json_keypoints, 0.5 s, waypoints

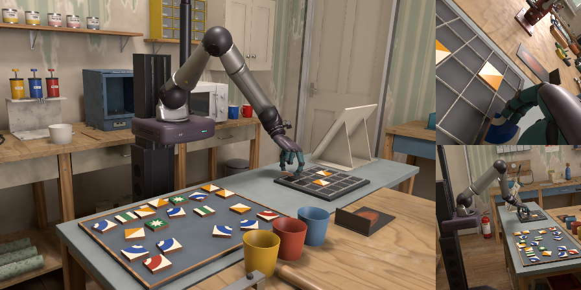R 524 196 909, 11 -14 -98, 99 -1 11, 43, tips 15 18 125, 24 75 125, 7 75 125, -10 42 56, -22 42 51. Base. Camera 1239 -850 1311, -71 66 -24, 68 73 3
{"arm": {"points": [511.0, 213.3, 1026.8, 492.6, 196.5, 905.3, 554.9, 196.0, 912.1], "thumb": [14.8, 17.7, 124.6], "index": [23.7, 75.3, 125.5], "middle": [6.6, 75.4, 125.1], "ring": [-10.1, 42.3, 56.2], "little": [-21.9, 41.8, 50.9]}, "base": [0.0, 0.0, 0.000]}

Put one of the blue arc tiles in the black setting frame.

{"arm": {"points": [510.2, 210.0, 1016.6, 500.7, 194.2, 895.5, 549.0, 193.8, 901.6], "thumb": [15.2, 29.2, 123.1], "index": [22.7, 70.2, 124.0], "middle": [6.5, 70.3, 123.9], "ring": [-10.6, 41.8, 56.8], "little": [-21.1, 40.9, 51.5]}, "base": [-0.4, 0.6, 0.000]}
